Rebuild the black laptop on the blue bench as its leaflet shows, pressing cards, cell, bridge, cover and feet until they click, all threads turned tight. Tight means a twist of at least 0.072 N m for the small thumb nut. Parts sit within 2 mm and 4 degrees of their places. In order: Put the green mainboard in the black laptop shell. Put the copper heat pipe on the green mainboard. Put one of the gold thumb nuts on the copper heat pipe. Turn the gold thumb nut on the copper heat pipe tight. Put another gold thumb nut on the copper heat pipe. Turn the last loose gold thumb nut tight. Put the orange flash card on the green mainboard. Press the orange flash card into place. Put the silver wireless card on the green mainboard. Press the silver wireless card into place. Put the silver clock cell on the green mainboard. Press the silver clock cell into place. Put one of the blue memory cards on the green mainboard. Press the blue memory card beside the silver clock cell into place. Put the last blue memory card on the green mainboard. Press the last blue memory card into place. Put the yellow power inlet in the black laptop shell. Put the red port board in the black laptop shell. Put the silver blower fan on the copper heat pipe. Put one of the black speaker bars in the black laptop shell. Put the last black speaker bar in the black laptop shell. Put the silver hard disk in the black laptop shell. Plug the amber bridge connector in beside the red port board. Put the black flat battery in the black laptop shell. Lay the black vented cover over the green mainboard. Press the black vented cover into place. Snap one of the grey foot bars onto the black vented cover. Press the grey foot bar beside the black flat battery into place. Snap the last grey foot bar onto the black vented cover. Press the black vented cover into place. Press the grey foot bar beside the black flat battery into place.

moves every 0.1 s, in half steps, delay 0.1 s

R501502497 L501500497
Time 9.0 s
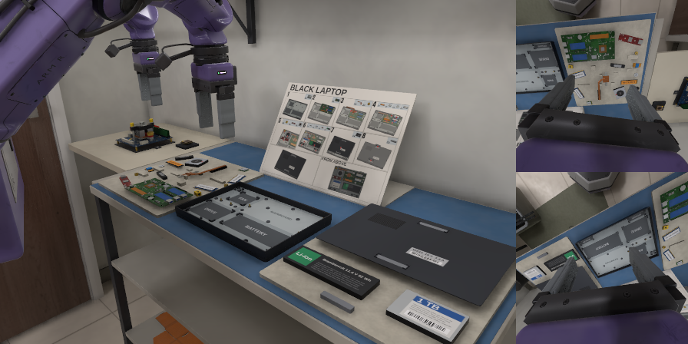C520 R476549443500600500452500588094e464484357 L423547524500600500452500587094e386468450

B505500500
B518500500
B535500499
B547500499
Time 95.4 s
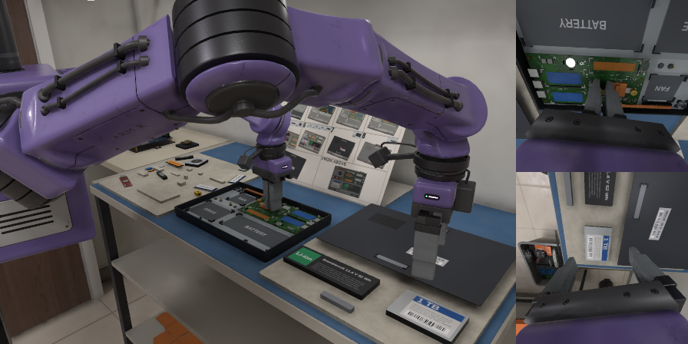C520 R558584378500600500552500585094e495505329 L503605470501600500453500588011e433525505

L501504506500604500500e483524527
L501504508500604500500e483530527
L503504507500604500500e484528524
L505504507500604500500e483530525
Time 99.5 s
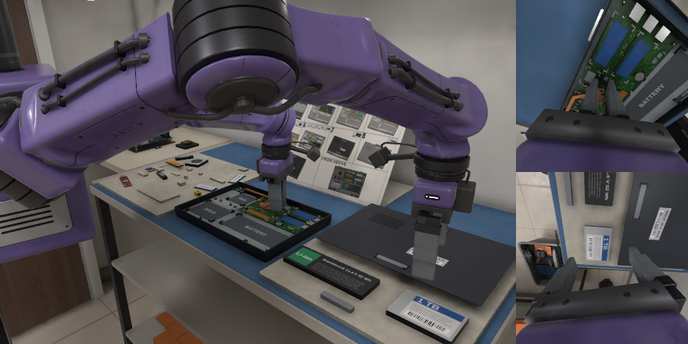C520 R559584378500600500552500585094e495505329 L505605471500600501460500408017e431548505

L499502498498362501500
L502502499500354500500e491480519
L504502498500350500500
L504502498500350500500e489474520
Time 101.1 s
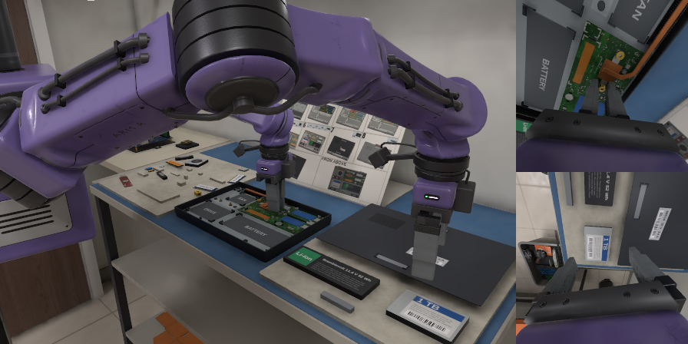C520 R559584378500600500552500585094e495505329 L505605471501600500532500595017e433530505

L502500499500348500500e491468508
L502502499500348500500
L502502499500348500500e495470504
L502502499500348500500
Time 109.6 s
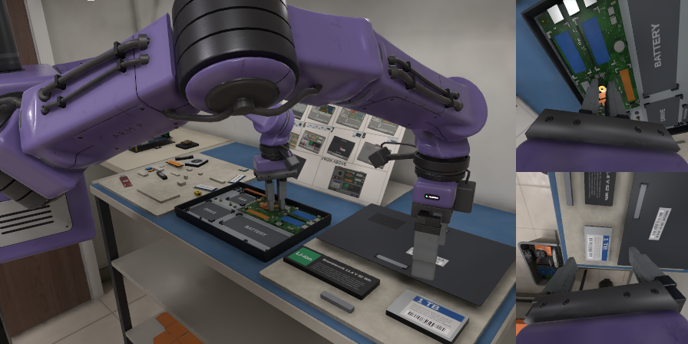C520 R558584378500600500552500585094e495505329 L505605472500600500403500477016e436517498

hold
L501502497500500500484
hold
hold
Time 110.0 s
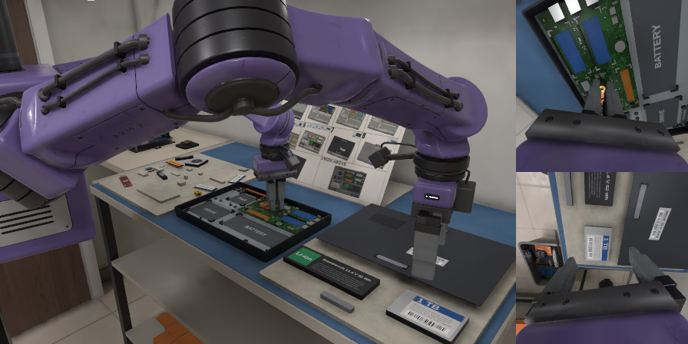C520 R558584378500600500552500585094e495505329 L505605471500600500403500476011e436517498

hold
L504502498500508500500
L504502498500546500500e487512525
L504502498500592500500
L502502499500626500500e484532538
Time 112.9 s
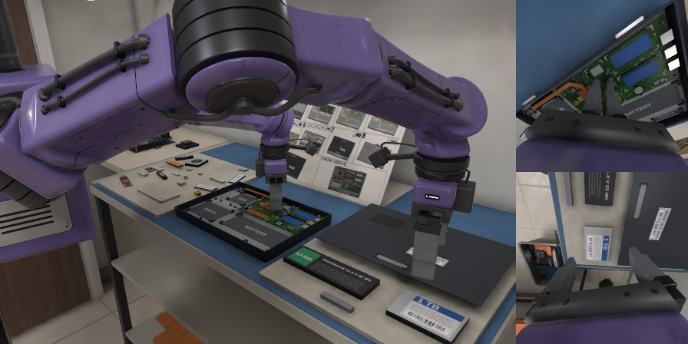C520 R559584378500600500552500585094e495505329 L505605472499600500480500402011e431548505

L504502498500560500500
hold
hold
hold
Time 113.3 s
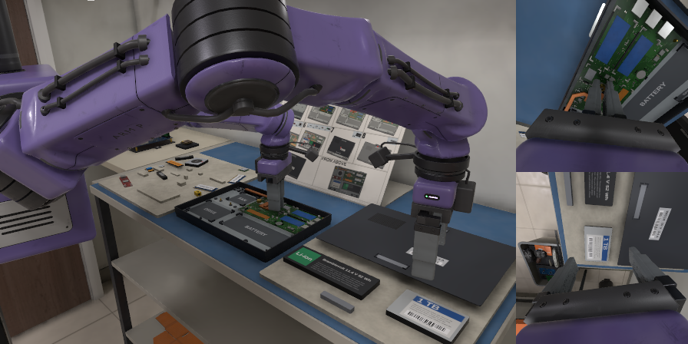C520 R558584378500600500552500585094e495505329 L505605471499600500455500411011e431548505

hold
L502502499500500500510
L502502499500500500506
hold
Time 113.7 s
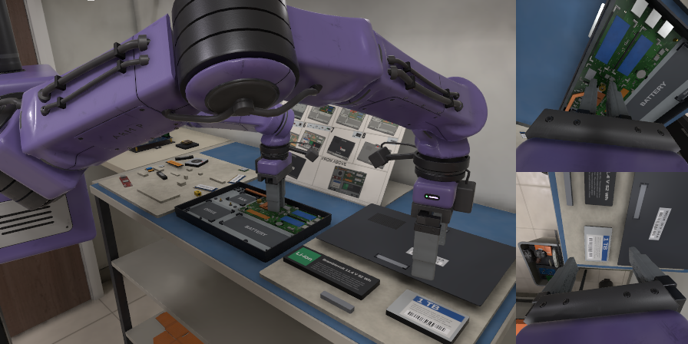C520 R559584378500600500552500585094e495505329 L505605472500600500455500411017e431548505

hold
L501502497500474500500e489506514
L503502497500430500500
L503502497500388500500
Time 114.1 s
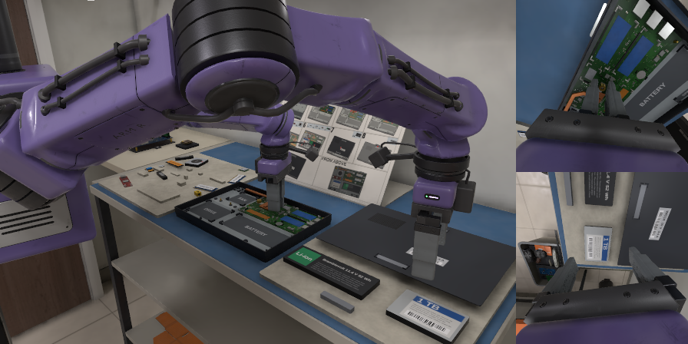C520 R559584378500600500552500585094e495505329 L505605471500600500466500406017e431548505

L504502498500364500500e491480519
L502502499500354500500
L502502499500350500500e489482520
L502502499500348500500
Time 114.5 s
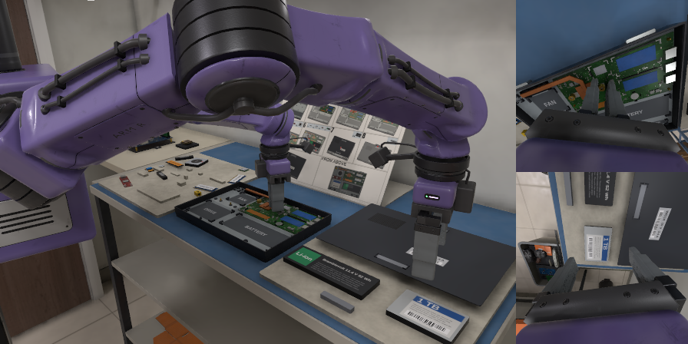C520 R559584378500600500552500585094e495505329 L505605471500600500541500409017e431544506

L502502499500348500500e489478520
L502502499501348502500
L502502499501348502500e493478514
L504502498500348500500
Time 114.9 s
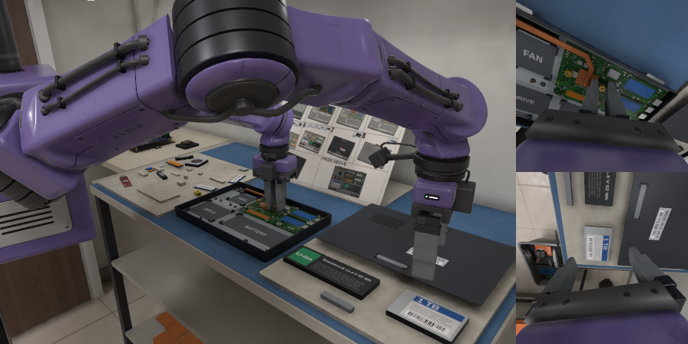C520 R559584378500600500552500585094e495505329 L505605471500600500595500469017e432540506

L504502498500350500500e493474514
L502502499500350500500
L502502499500350500500e491474515
L502502499500348500500
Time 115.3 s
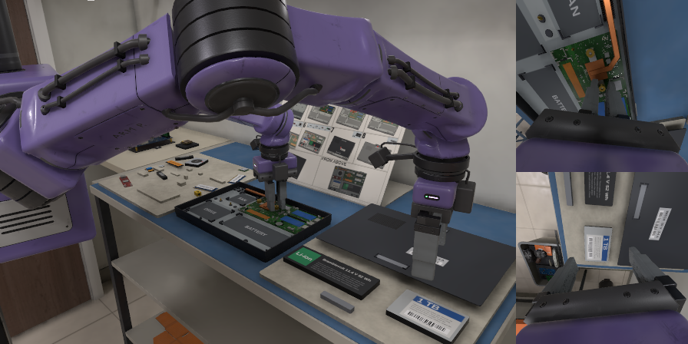C520 R559584378500600500552500585094e495505329 L505605471500600500587500549017e432536506

L504502498500348500500e492472512
L502502499498348501500
L502502499498348501500e495472509
L502502499500348500500
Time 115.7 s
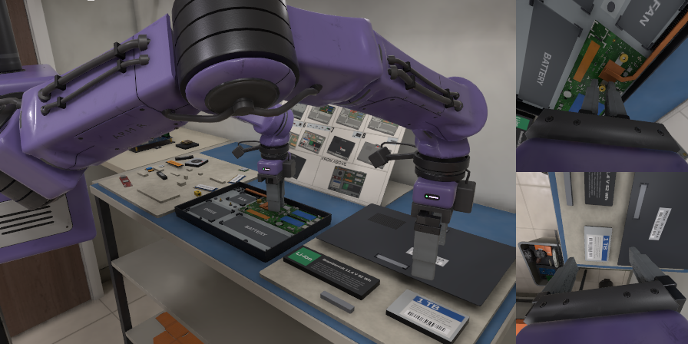C520 R559584378500600500552500585094e495505329 L505605471501600500522500598017e433531505

L502502499500348500500e494470507
L504502498500350500500
L502502499500350500500e493468505
L502502499500348500500
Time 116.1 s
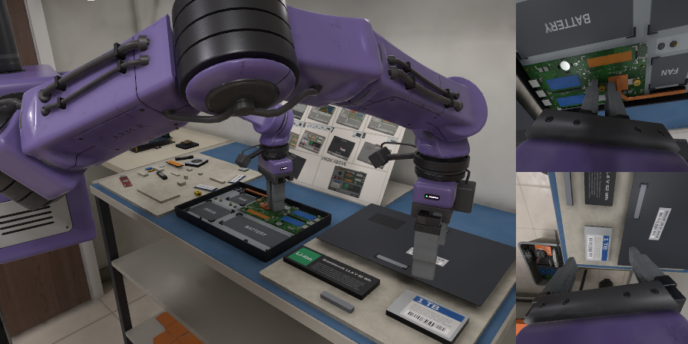C520 R559584378500600500552500585094e495505329 L505605471501600500443500582017e434525503

L502502499500348500500e493468503
L504502498500348500500
L502502499500350500500
L504500498500374500500e495468498
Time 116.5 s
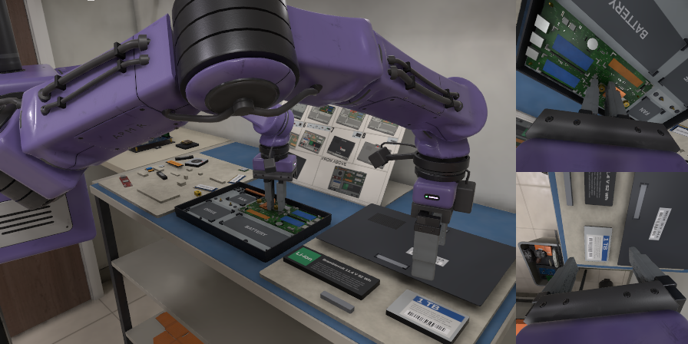C520 R559584378500600500552500585094e495505329 L505605471500600500401500513017e435520500

L502500499500418500500
L502502499
hold
L502504499500496500500
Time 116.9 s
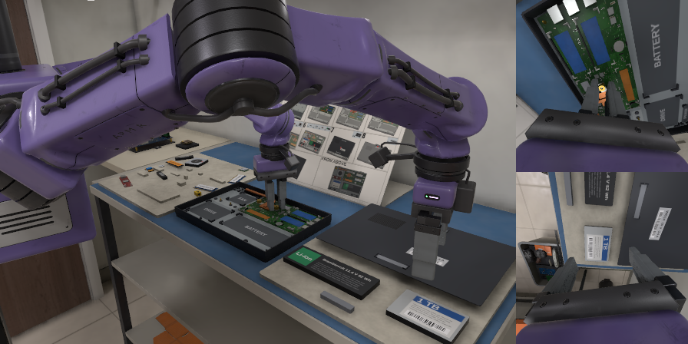C520 R558584378500600500552500585094e495505329 L505605471500600500403500477017e435518499

hold
hold
L502502499500500500483
hold
hold
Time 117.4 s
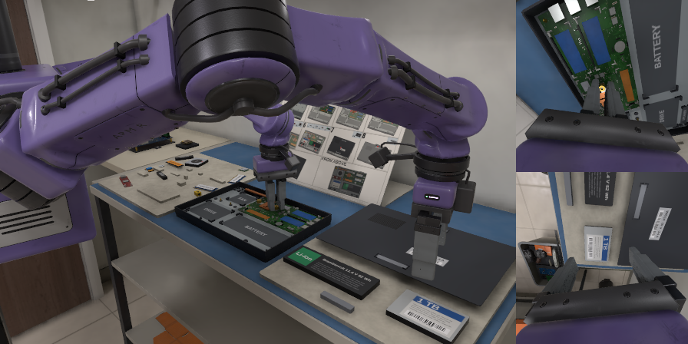C520 R559584378500600500552500585094e495505329 L505605471500600500403500476011e435518499

hold
L504502498500508500500
L504502498500546500500
L504502498500592500500e485520531
L502502499500626500500
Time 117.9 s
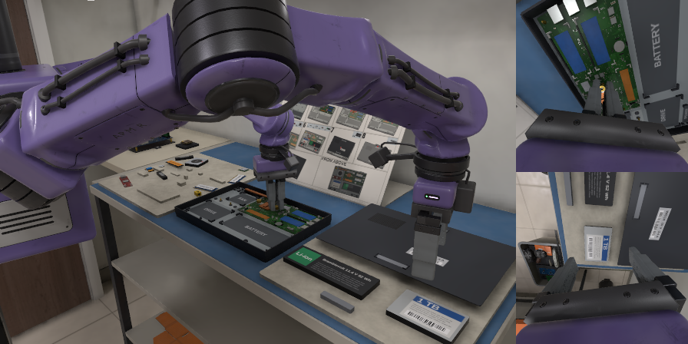C520 R559584378500600500552500585094e495505329 L505605471500600500401500488011e435519499

L502502499500644500500e482536538
L502502499500648500500
L504502498500650500500e482538534
L504502498500652500500
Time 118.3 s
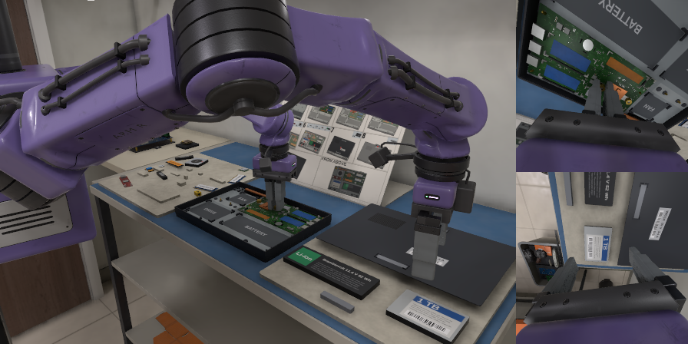C520 R559584378500600500552500585094e495505329 L505605471500600500420500561011e434524503

L502502499500652500500e484536529
L502502499500652500500e481538530
L502502499500650500500
L504502498500650500500e483534525
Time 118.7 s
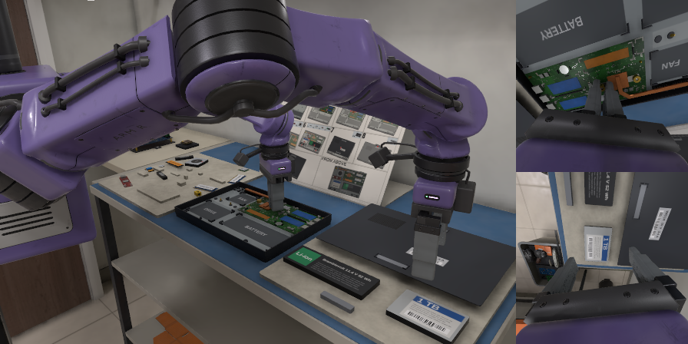C520 R559584378500600500552500585094e495505329 L505605471500600500492500600011e433530505

L502502499500650500500
L502502499500652500500e483534521
L502502499500652500500
L504502498500652500500e484534518
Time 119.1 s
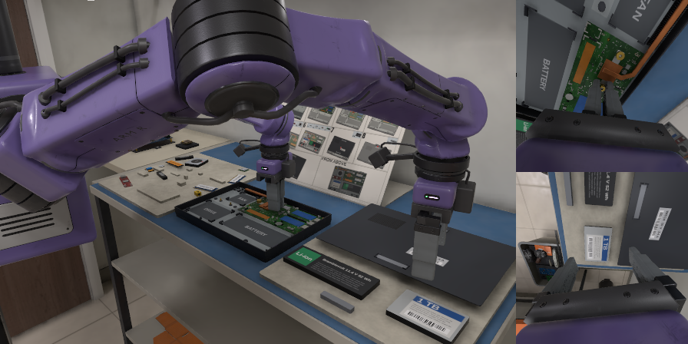C520 R559584378500600500552500586094e495504329 L505605471500600499568501574011e433535505

L502504499499652498500
L501502497500652500500e482534519
L503502497500652500500
L504502498500652500500e486532513
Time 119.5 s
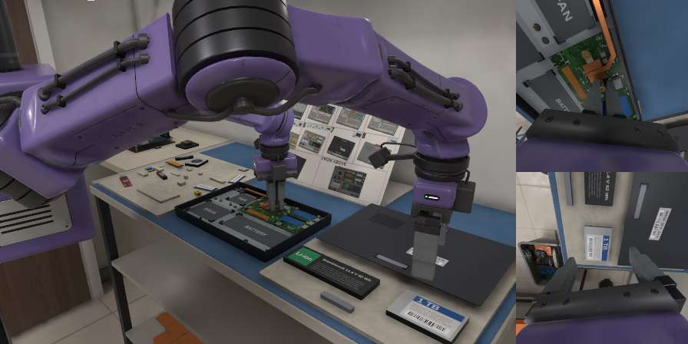C520 R559584378500600500552500585094e495505329 L505605471500600499600500499011e432540506

L502502499500650500500
L502502499500650500500e484530514
L502502499499650498500
L502502499500652500500e482530514
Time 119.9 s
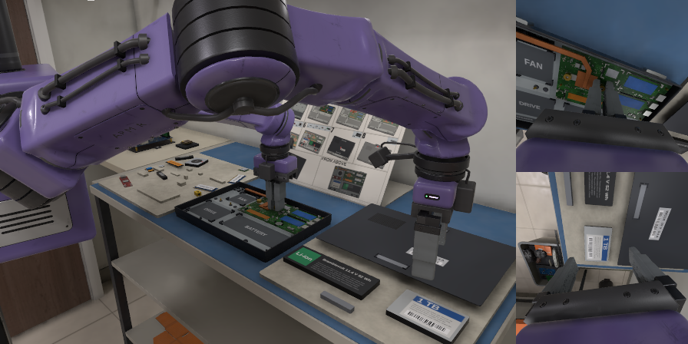C520 R559584378500600500552500585094e495505329 L505605471499600500567500426011e432544505

L502502499500652500500
L502502499500652500500e485528511
L504502498500644500500
L503502497500606500500
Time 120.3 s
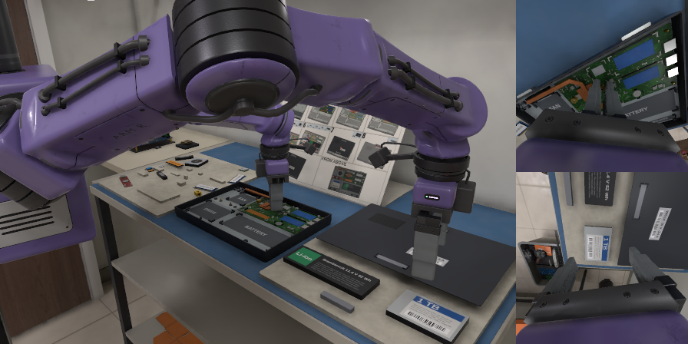C520 R559584378500600500552500585094e495505329 L505605472499600500500500400011e431547505

hold
hold
L502502499500508500500
hold
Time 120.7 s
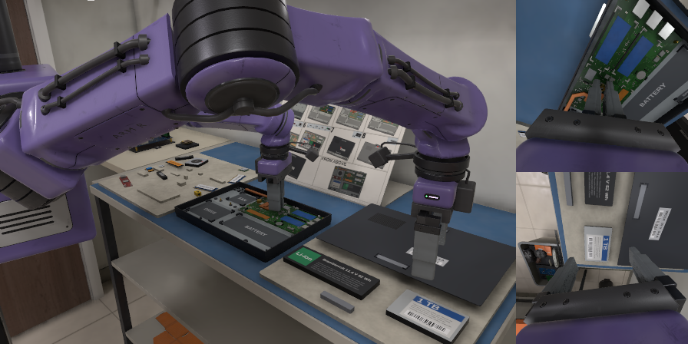C520 R559584378500600500552500585094e495505329 L505605471500600500456500410011e431548505

hold
hold
L502502499500500500510
L502502499500500500506
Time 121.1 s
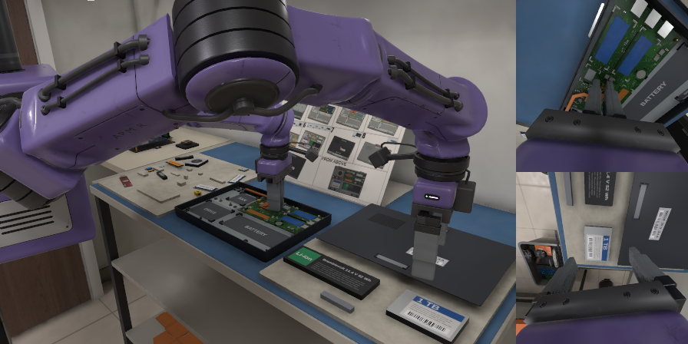C520 R559584378500600500552500585094e495505329 L505605472500600500455500411019e431548505

hold
hold
L503502497500474500500e487506515
L503502497500430500500
L503502497500388500500e490488517
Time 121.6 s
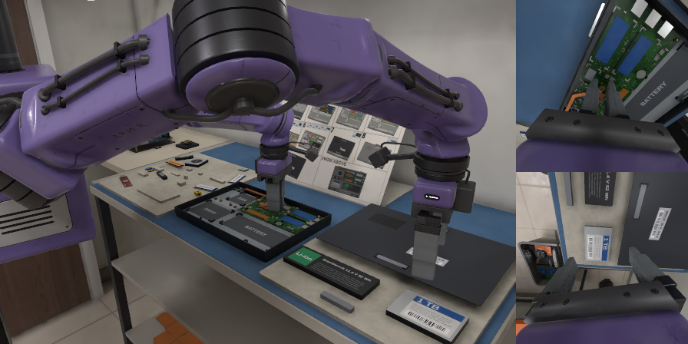C520 R559584378500600500552500585094e495505329 L505605472500600500461500408017e431548505

L502502499500364500500e491484519
L502502499500354500500
L502502499500350500500e489480520
L502502499500348500500
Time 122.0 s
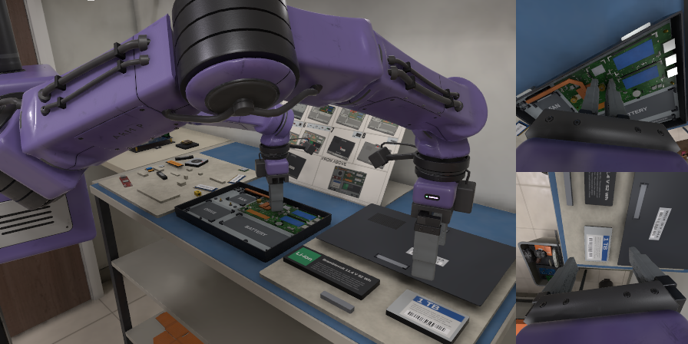C520 R559584378500600500552500585094e495505329 L505605471500600500531500405017e431545505

L504502498500348500500e490478517
L502502499500348500500
L502502499500348500500e492476517
L502502499500348500500
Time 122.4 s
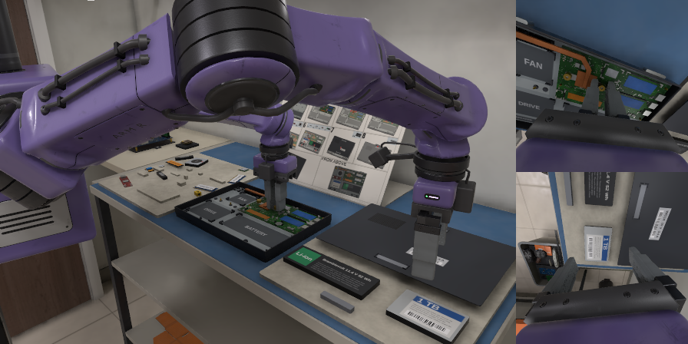C520 R559584378500600500552500585094e495505329 L505605471500600500591500459017e432541506

L502502499500348500500e493478514
L504502498498350501500
L503502497498350501500e489476516
L504502498500350500500
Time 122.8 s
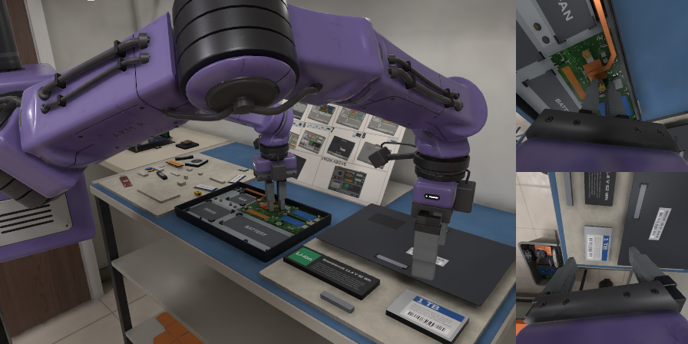C520 R559584378500600500552500585094e495504329 L505605471500600500592500540017e432536506

L502502499500348500500e493468514
L502500499500348500500
L502502499500348500500e493470510
L502502499500348500500
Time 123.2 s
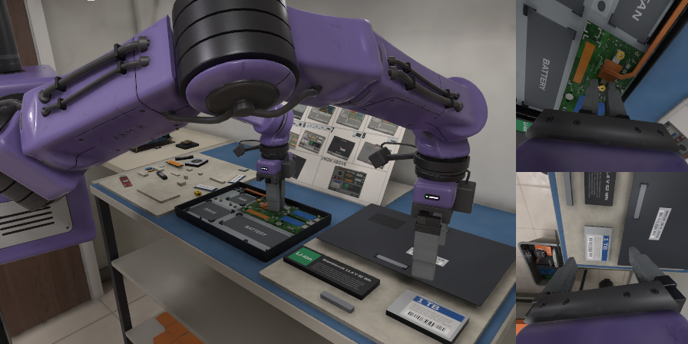C520 R559584378500600500552500585094e495505329 L505605471501600500532500595017e433531505

L502504499500348500500e494472507
L504502498498348501500
L504502498498348501500e493470505
L502502499500350500500
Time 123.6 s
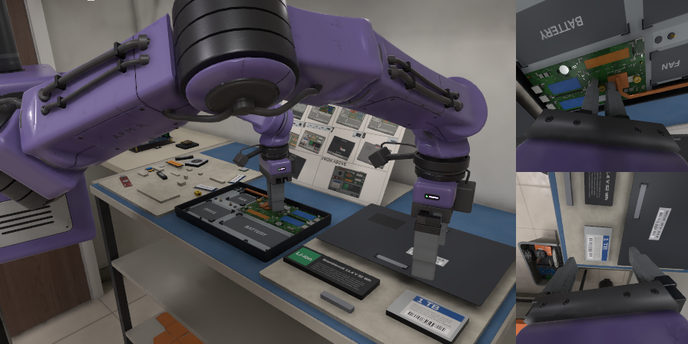C520 R559584378500600500552500585094e495505329 L505605471501600500461500592017e434527504

L502502499500350500500e493466503
L502502499500350500500
L504502498500348500500e494462496
L504500498500372500500
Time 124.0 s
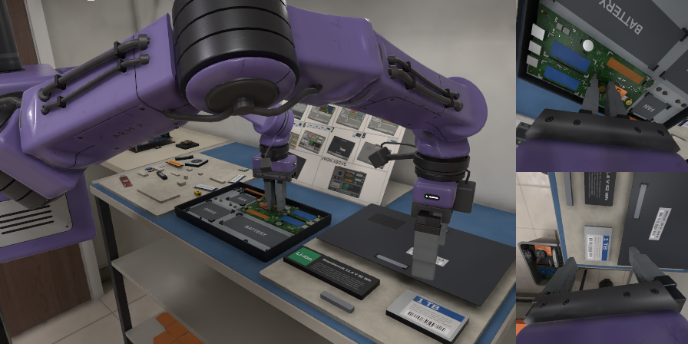C520 R558584378500600500552500585094e495505329 L505605471500600500403500523017e435520500

L502502499500416500500
L502502499
hold
hold
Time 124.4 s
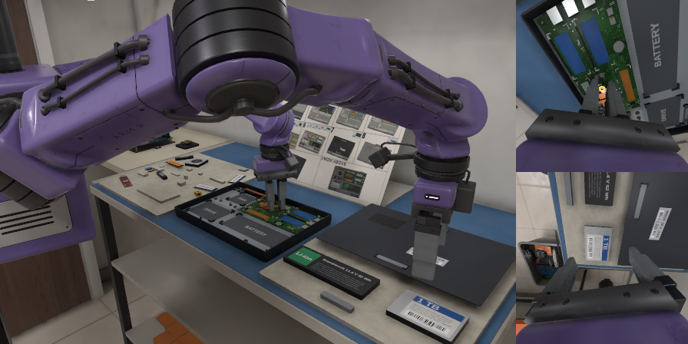C520 R559584378500600500552500585094e495505329 L505605471500600500403500477017e435517499

hold
L502502499500502500483
hold
hold
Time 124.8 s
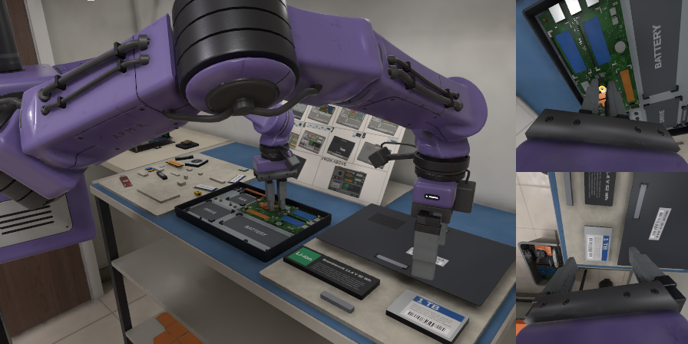C520 R559584378500600500552500585094e495505329 L505605471500600500403500477011e435517499

hold
L502502499500506500500
L502502499500546500500e486514528
L504502498500590500500
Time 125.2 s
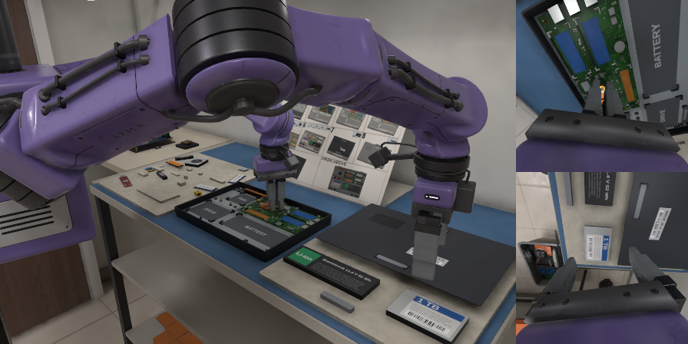C520 R559584378500600500552500585094e495505329 L505605471500600500402500482010e435518499

L504502498500626500500e485532535
L504502498500644500500e481534537
L502502499500648500500
L502502499500650500500e482536534
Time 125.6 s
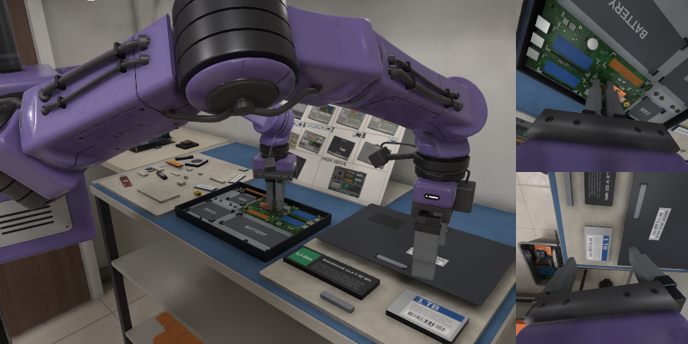C520 R559584378500600500552500585094e495505329 L505605471500600500415500552010e434523502

L502502499502652499500
L502502499502652499500e484536529
L502502499500652500500
L504502498500650500500e483538527
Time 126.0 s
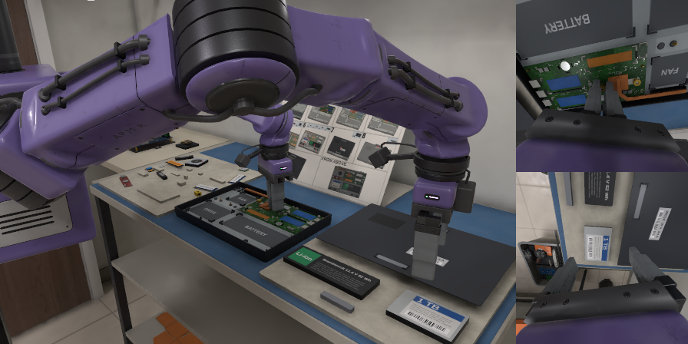C520 R558584378500600500552500585094e495505329 L505605471501600500481500598010e433529504

L504502498500650500500
L502502499502652499500e485534522
L502502499502652499500e482534523
Re499492507 L502502499502652499500
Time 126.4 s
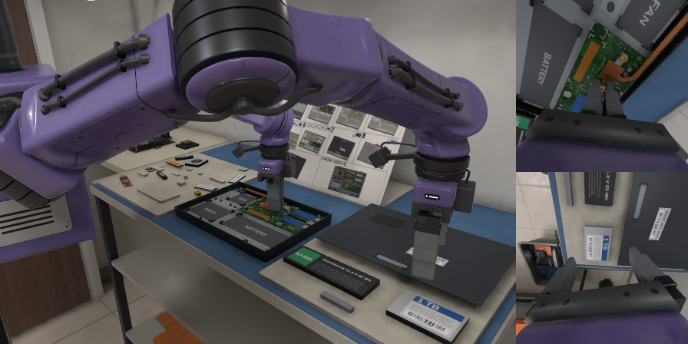C520 R559584378500600500552500585094e495505329 L505605471500600500560500580010e433534506

L502502499500652500500e486536517
L504502498500652500500
L502504499500650500500e487532515
L502504499500650500500
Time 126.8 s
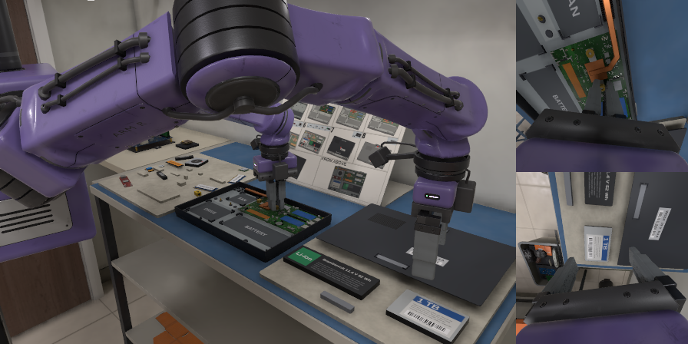C520 R559584378500600500552500585094e495504329 L505605471500600499600500509010e432539506

L501502497500650500500e483530516
L502502499500652500500
L502502499500652500500e484530514
L502502499500654500500
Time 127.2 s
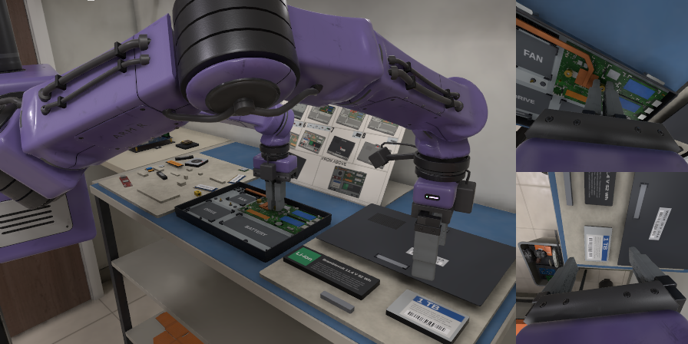C520 R559584378500600500552500585094e495505329 L505605472500600499581500442011e432542506

L501502497500654500500e483532512
L502502499500654500500
L502502499500652500500e481530512
L502502499500646500500
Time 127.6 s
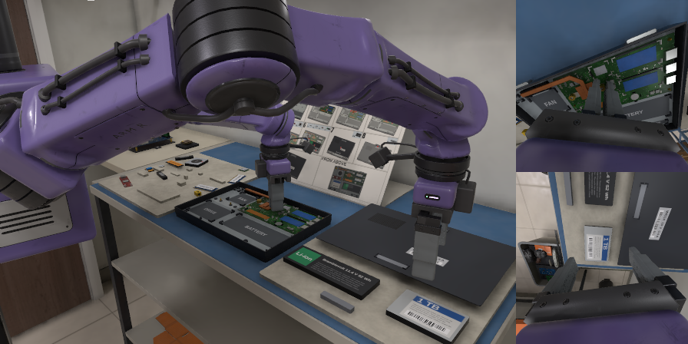C520 R559584378500600500552500585094e495505329 L505605471499600500501500400011e431547505

L502502499500606500500
L502502499500562500500
hold
hold
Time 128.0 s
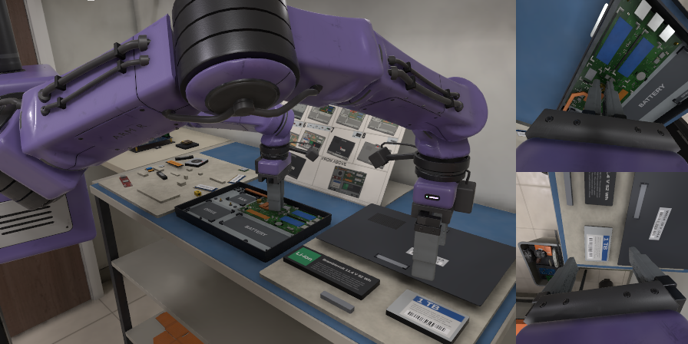C520 R559584378500600500552500585094e495505329 L505605471500600500457500410011e431548505

hold
hold
L502502499500500500510
hold
hold
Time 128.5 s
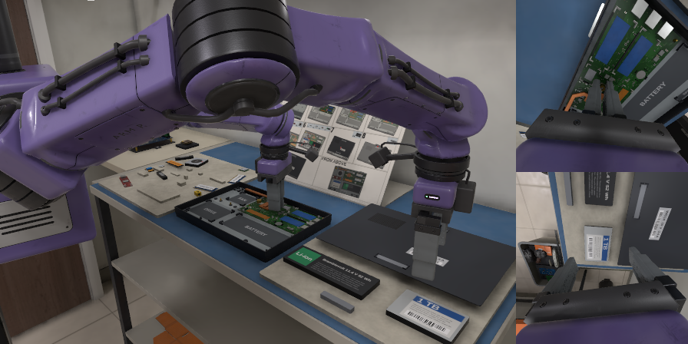C520 R559584378500600500552500585094e495505329 L505605472500600500456500410021e431549505

hold
L503496497
L503484497e486498517
L502476499500498500500e489498516
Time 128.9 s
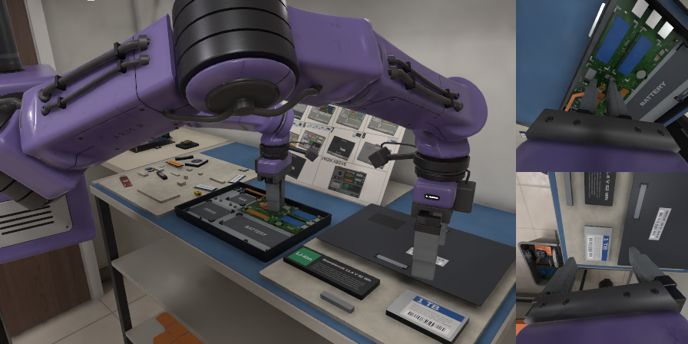C520 R559584378500600500552500585094e495505329 L505604471500600500456500410021e431548505

L500474500500494500500e486496519
L497480503500480500500
L496490506500462500500
L493496510500438500500
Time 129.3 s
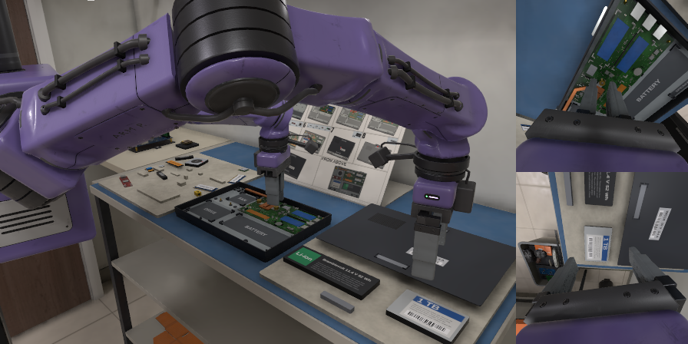C520 R559584378500600500552500585094e495505329 L504601472500600500464500407021e431547506

L489500514500418500500e476486535
L485500515500400500500e473482538
L482502519501390502500e470486537
L482502519501384502500e470482537
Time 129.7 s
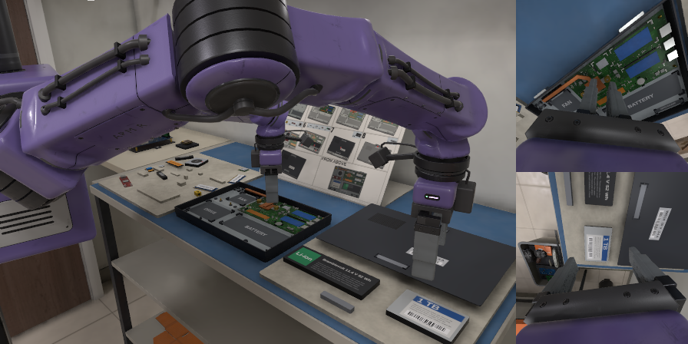C520 R559584378500600500552500585094e495505329 L502600475500600500512500401021e429544509

L482502519498384501500e470482537
L482502519500382500500e469478538
L481502521500382500500e465478539
L480502520501382502500e466474537
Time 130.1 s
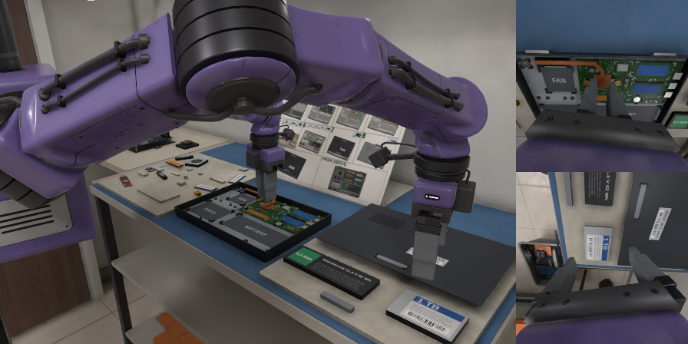C520 R559584378500600500552500585094e495505329 L499600478500600500570500428021e426540513

L482502519500384500500e471478533
L483502516500394500500e470480531
L487504515500406500500e471484528
L490504511498426501500
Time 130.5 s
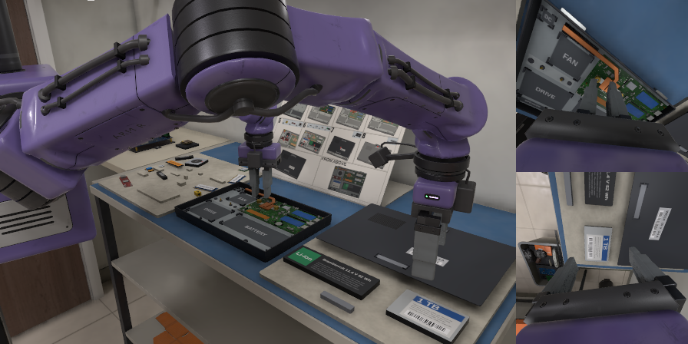C520 R559584378500600500552500585094e495505329 L496600481501600500598499480021e423537516

L492508508499448503500
L495514504501470502500
L499520503501486502500
L502524499500494500500
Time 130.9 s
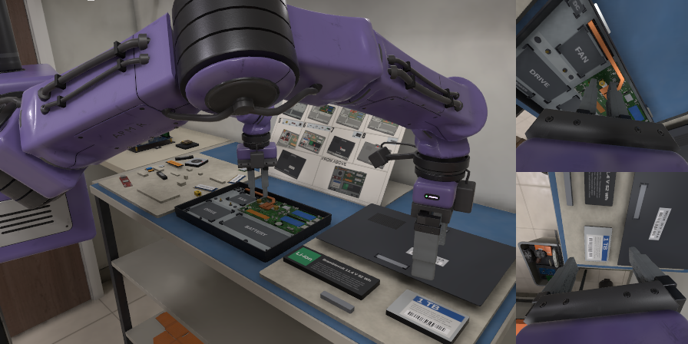C520 R558584378500600500552500585094e495505329 L495601482500600500600500503021e422535517

L502526499
L502522499
hold
L502508499
